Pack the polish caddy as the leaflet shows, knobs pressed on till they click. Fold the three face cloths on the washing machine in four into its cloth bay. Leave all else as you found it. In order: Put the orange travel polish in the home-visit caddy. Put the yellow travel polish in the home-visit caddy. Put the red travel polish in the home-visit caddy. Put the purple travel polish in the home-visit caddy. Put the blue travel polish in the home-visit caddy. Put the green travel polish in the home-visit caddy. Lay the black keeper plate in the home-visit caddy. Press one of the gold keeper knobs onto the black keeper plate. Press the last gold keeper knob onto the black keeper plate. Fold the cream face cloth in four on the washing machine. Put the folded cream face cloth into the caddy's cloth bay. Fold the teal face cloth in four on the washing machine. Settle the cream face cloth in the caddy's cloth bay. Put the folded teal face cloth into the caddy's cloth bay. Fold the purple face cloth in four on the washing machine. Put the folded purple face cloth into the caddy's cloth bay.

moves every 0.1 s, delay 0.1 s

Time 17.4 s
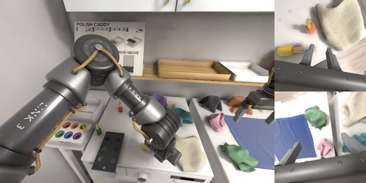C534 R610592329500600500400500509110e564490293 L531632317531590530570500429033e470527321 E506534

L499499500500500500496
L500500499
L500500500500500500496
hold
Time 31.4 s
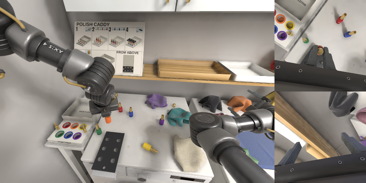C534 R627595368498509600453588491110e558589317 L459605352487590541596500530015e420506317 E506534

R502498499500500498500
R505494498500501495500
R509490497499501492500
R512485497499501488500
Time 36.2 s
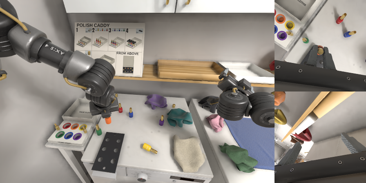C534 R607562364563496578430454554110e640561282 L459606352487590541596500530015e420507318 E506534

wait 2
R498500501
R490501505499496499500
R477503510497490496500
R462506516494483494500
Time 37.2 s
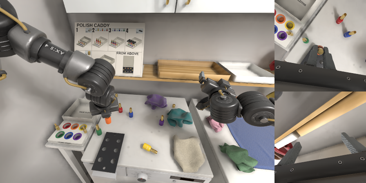C534 R582567373531502595409470530110e636560287 L459606352487590541596500530015e420507318 E506534

R403539495482459483500e482489518
R404548481480458482500e481490519
R411553468479458481500e480485519
R421558455477459481500
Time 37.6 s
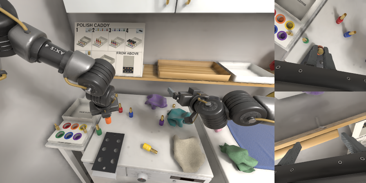C534 R545583369480524595402495481110e629556295 L459606352487590541596500530015e420506318 E506534

R436558445476462480500
R453556440477465480500
R468551439478469481500
R482544442480473483500e483488511
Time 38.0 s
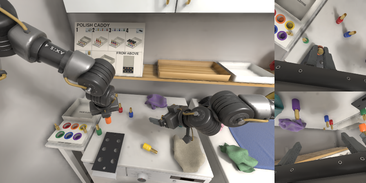C534 R522606348450559564424505436110e620551302 L459606352487590541596500530015e420506317 E506534

R492535448482478485500
R498526458485483488500
R501518469489488491500
R501510482494493494500
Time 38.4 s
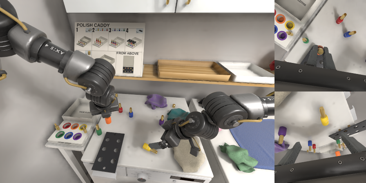C534 R519619329450579534445501416110e614547306 L459606352487590541596500530015e420506318 E506534

R501504493497497497500
hold
hold
hold
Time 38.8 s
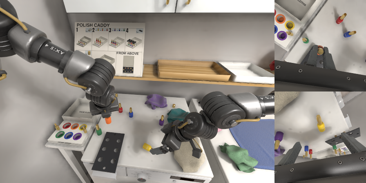C534 R519620326452583529449500414110e612546307 L459606352487590541596500530015e420506317 E506534

R498510500500500500495
R496519500
R495526500
R495524501500500500495
R496524500
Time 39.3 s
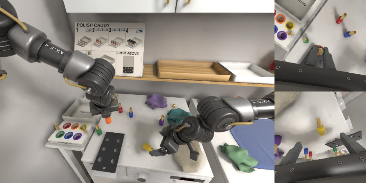C534 R518626326452583528449500414105e611552308 L459606352487590541596500530015e420506317 E506534

R496523500501500500495e496519503
R498520500
R499515500500500500495
R500513500
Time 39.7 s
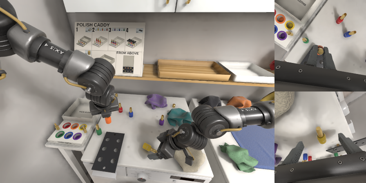C534 R516635326452583529449500414095e610559310 L459606352487590541596500530015e420506317 E506534

R500513500500500500495
R500512500
R500511500500500500495
R500508499
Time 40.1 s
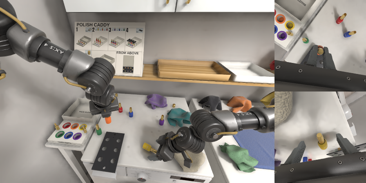C534 R516641326452583529449500414080e610565309 L459606352487590541596500530015e420506317 E506534

R500503499500500500495
R500500500
R500500500500500501495
hold
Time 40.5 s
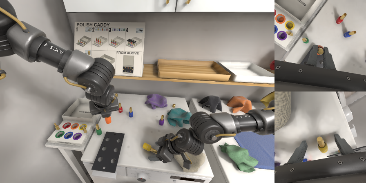C534 R516642326452583529449500414075e610566309 L459606352487590541596500530015e420506317 E506534

R500500500500500500495
hold
R500499500500500500495
hold
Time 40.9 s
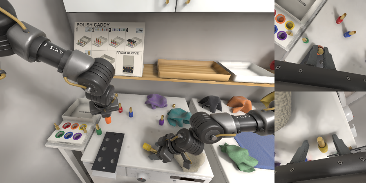C534 R516642326451583529449500414065e610566309 L459606352487590541596500530015e420506317 E506534

R500500499500500500495
hold
R500500500500500500495
hold
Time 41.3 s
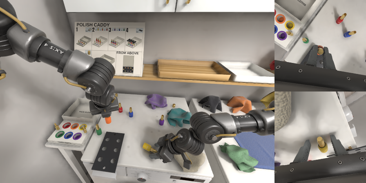C534 R516642326451583529449500414055e610566309 L459606352487590541596500530015e420506317 E506534

R500500500500500500495
hold
R500500499500500500495
hold
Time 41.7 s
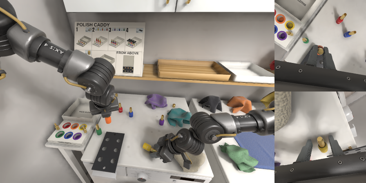C534 R516642326451583528449500414045e610566309 L459606352487590541596500530015e420506317 E506534

R500500500500500500495
hold
R500500500500500500495
hold
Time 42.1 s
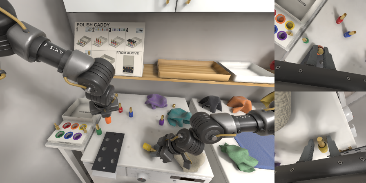C534 R516642326451583528449500414035e610566309 L459606352487590541596500530015e420506317 E506534

R500499500500500500495
hold
R500500500500500500495
hold
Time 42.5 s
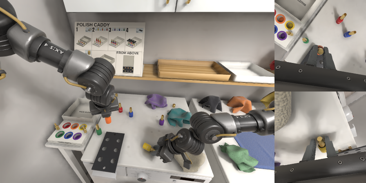C534 R516642326451583528449500414025e610566309 L459606352487590541596500530015e420506317 E506534

R500500500500500500495
hold
R500499500500500500495
hold
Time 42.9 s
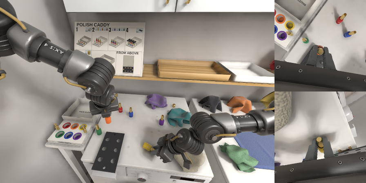C534 R516642326451583528449500414016e610566309 L459606352487590541596500530015e420506317 E506534

hold
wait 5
R500493500
R500486500
R500481500
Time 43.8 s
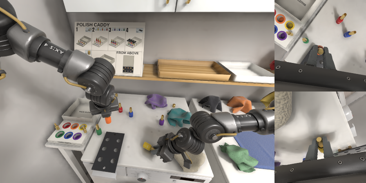C534 R516641326451583528449500414015e610566309 L459606352487590541596500530015e420506317 E506534

R500478500e500479502
R500470502e499471501
R500462504e498464500
R500457505e498462498
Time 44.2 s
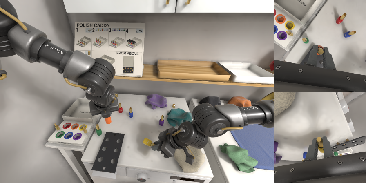C534 R516631327451583529449500414015e610558309 L459606352487590541596500530015e420507317 E506534

R502458506501499499500e499464496
R509471507503495495500e500471495
R516486507505491490500e499477496
R521495507506488487500e500481496
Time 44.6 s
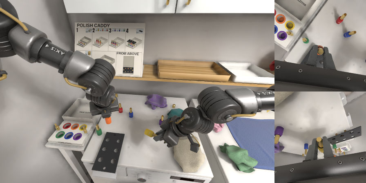C534 R519618329454584529453504412015e610544308 L459606352487590542596500530015e420507318 E506534

R522497507507487486500
R522497507507487486500
R521496507507487486500
R521496507507487486500
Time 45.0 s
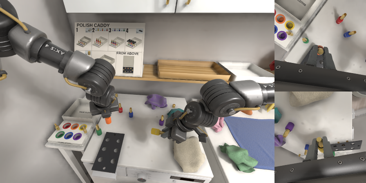C534 R527616332465589530472520406015e610537306 L459606352487590541596500530015e420507318 E506534

R522496507507487486500
R522496508507487486500
R521496508507488486500
R521496508507488486500
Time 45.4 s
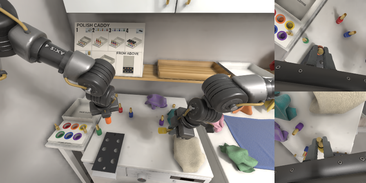C534 R536615335476591533494532406015e610532305 L459606352487590541596500530015e420507318 E506534

R521496508507487486500
R522495508507487486500
R522495508507487486500e499488496
R521495507507487486500
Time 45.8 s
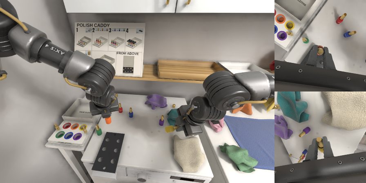C534 R544613338487591539517540410015e609528304 L459606352487590541596500530015e420507318 E506534

R521494508507487486500
R521495508507488486500
R521495509507488487500
R521495508507487486500
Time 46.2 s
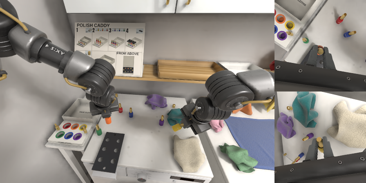C534 R553611342497589546541543419015e609525303 L459606352487590541596500530015e420507318 E506534

R521495508507487486500
R521494508507487486500
R521494508507487486500
R521494508507487486500
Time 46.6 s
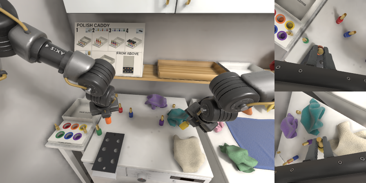C534 R561609345504584554562540433015e611524301 L459606352487590541596500530015e420507318 E506534

R520494508507488487500
R520494509507488487500
R520494509507487486500e511501492
R520494509507487486500
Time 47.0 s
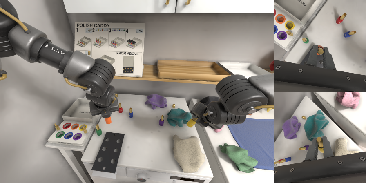C534 R569607349509577563579533449015e615525299 L459606352487590541596500530015e420507318 E506534

R519493508507487486500
R520494508507487486500
R520494508507487487500
R520494508507487487500
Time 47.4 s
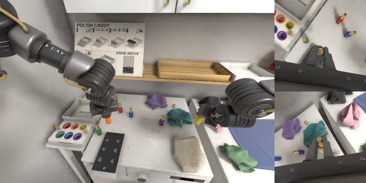C534 R577605352511569572592520467015e621527295 L459606352487590541596500530015e420507318 E506534

R519494508507487487500
R519494508507487486500
R517494508507488487500
R512495505505492491500
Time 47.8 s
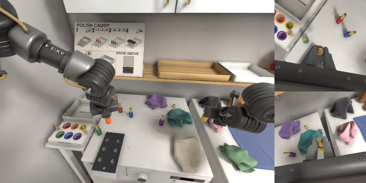C534 R584602356509560580599505485015e632534287 L459606352487590541596500530015e420507318 E506534

hold
hold
hold
hold
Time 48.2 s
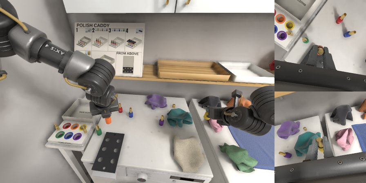C534 R586601357508556582600500490015e637538282 L459606352487590541596500530015e420507318 E506534

hold
L488500501500494500500
L475501502500489500500
L466502502500485500500
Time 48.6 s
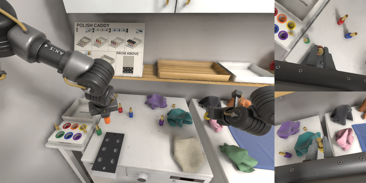C534 R586601357508557582600500490015e636538282 L456606352485590541594500534015e419507318 E506534

L466502502500485500500
L467502502500486500500
L470502502500487500500
L481501501500491500500
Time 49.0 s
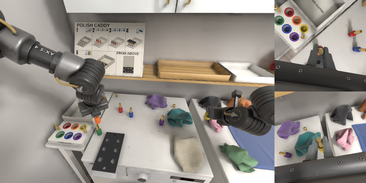C534 R586601357508557582600500490015e637538282 L443607353478590537586500552015e412508317 E506534

L492500501
Le503497499
hold
hold
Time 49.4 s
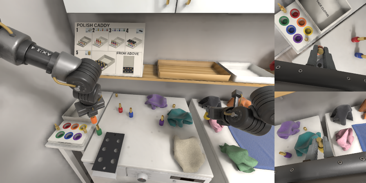C534 R586601357508557582600500490015e637538282 L439608353475590536582500557015e410509316 E506534

hold
hold
R499500500 B500500501
R499500501 L502500500 B500500503
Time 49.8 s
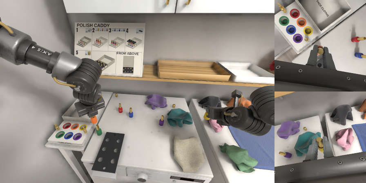C534 R586601357508557582600500490015e637538282 L439608353475590536582500557015e410508316 E506534

R497500501500499500500 B500500505
R496500502 L503500501500501500500 B500500507
R495499502 L503499502 B500500508
R495499503 L505499502500501500500 B500500510
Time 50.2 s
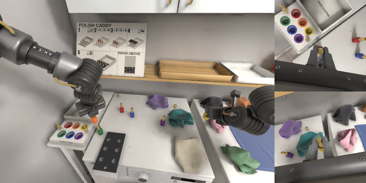C534 R585602357507557582600500491015e637538282 L440608354476590536583500556015e411508317 E506534

R496499502500499500500 L507500503500502500500 B500500511
R497500502 L510500503 B500500512
R497500502 L512500504500502500500 B500500513
R497500502501499500500 L513499504500503500500 B500500515
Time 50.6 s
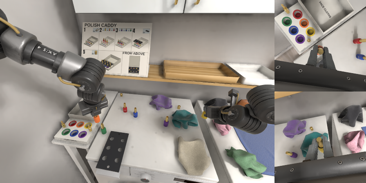C534 R584602358507557582600500492015e636538283 L444608355476590536584500554015e413508318 E506534

R497499502 L513500505500503500500 B500500516
R497499501500499500500 L514500505500503500500 B500500517
R496499501 L516500505501503500500 B500500518
R497500502 L518500505501504500500 B500500519
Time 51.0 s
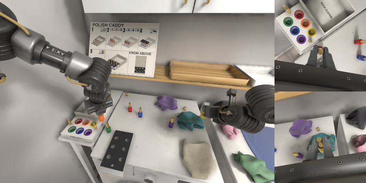C534 R582602359506557582600500493015e636538284 L449608357478590537586501551015e418509319 E506534

R497500502 L519499505500504500500 B500500520
R497500501500499500500 L520499506500504500500 B500500522
R497500501 L520500506500504500500 B500500522
R498500501 L522500505500505500500e517500501 B500500523
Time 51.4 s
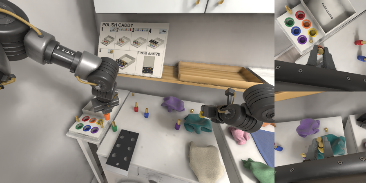C534 R581602360505557582600500494015e635538284 L457608359479590539589500546015e423510320 E506534

R498499501 L524500505500505499500e518500501 B500500523
R498499501 L525499505500505500500 B500500524
L525500505500505500500 B500500524
R498500500 L525500504500505500500 B500500525
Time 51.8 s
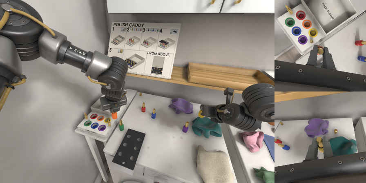C534 R580601360505557582600500494015e634538285 L466608361482590540592501540015e431510321 E506534

R499500500 L526500504500505499500 B500500525
R499500500500499500500 L526499504500505499500 B500500525
L527499503500506500500 B500500525
R499500500 L528499503501505500500 B499500526
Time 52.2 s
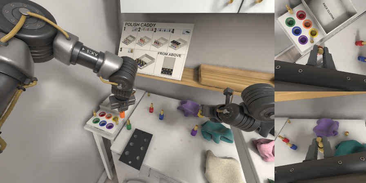C534 R580602360504557582600500495015e634538285 L477608363486590541594500534015e438511322 E506534

L528500502501505500500 B499500525
R499499500 L527500502500505500500 B500500525
R500499499 L527499501500506500500e521501497 B501500525
L527500501500506500500e521501496 B500500524
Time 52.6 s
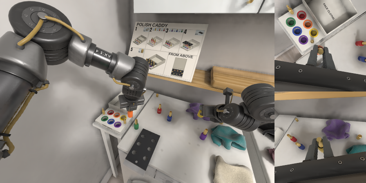C534 R580601361504557582600500495015e634538285 L488608364488590542596500527015e446513322 E506534

R502500499 L527500500500506500500e521502496 B500500523
R502499498 L527499499500505500500 B500500523
R502499498500501500500 L526499499500505499500 B500500522
Re498495501 L526500499500505499500 B500500521
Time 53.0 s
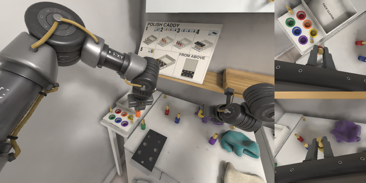C534 R580601360504557582600500495015e635538285 L498607364491590543598501519015e454513321 E506534

R501500499 L524500499500505500500 B500500520
R502499499 L524500498501505500500 B500500520
L522500497501504500500 B500500518
R502499498 L522499497500504500500 B500500517
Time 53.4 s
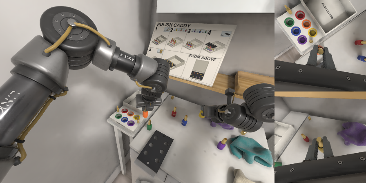C534 R581601360505557582600500494015e635537285 L508608364494590543599500513015e461515319 E506534

R502500498501501500500 L521499497500504500500 B500500516
R503500498 L519500498500504500500 B500500515
R503500498500501500500 L517500497500504500500 B500500514
R503499498 L516500497500503500500 B500500512
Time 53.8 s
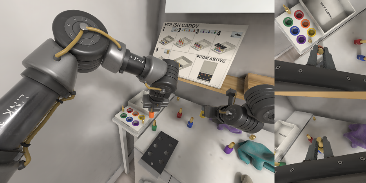C534 R582601359506556583600500493015e635538284 L516608363496590543600500507015e467516318 E506534

R503499497 L515499497500503500500 B500500510
R504500497500501500500 L514499497 B500500509
R504500497 L512499498500502499500 B500500508
R503500498 L510500498500502500500 B500500506
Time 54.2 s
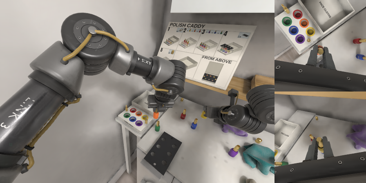C534 R584601358506557582600500492015e636538284 L522607362498590543600500504015e471518316 E506534

R503499498 L507500499500502500500 B500500504
R503499497500501500500 L507500498500502500500 B500500503
R504499497 L506500498
R503500498 L504499499
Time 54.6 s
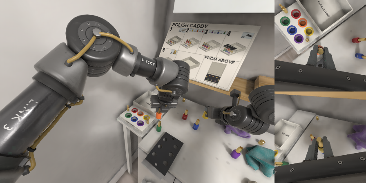C534 R585601357507557582600500491015e636538283 L525608361499590543600500501015e473518315 E506534

R503500498 L502499499
R502500498500501500500 L503499499500501500500
hold
L500500500
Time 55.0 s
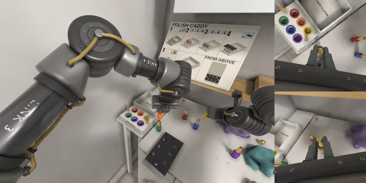C534 R586601357508557582600500490015e637538282 L527607361500590543600500500015e473519315 E506534

hold
hold
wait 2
E491507
E475520
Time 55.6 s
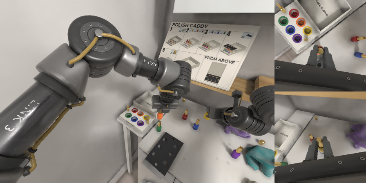C534 R586601357508557582600500490015e637538282 L527608361500590543600500500015e473519315 E506534

E463530
E466527
hold
hold
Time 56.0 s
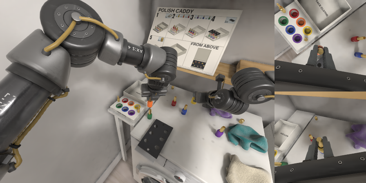C540 R571599367498557582600500502015e629536299 L511606364495590543599500512015e464517312 E499540

hold
hold
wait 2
L489500508500499500500
L478501517500498500500
